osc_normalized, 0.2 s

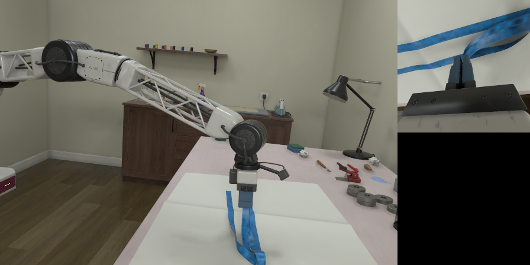R 1187 -269 864, 6 -3 -100, 1 -100 3, 2. Camera 1158 -1222 1245, -12 97 -20, 99 14 8

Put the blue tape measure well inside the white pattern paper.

[0.003, 0.161, -0.162, 0.023, 0.044, 0.005, 0.92]
